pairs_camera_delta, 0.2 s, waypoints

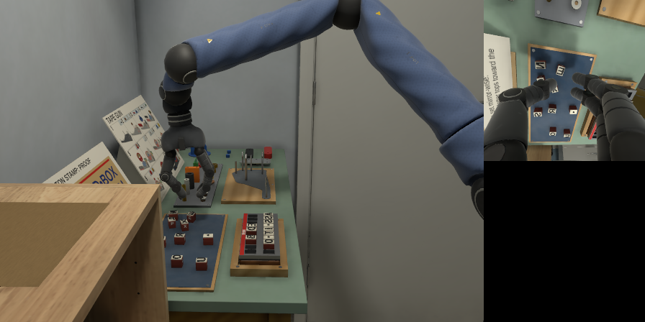R -133 76 1207, 11 95 29, 99 -12 1, 26, tips 0 -25 177, 15 23 178, -15 23 178. Base. Camera 523, -1 -96 -29

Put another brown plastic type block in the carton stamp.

position x=-43 y=+8 z=+16 rotation rx=+0.2 ry=-1.4 rz=+1.3 grip=+1 thumb thumb_x=+0 thumb_y=-1 thumb_z=+1 index index_x=+0 index_y=-1 index_z=+0 | base forward=+0 left=+0 turn_left=+0.0
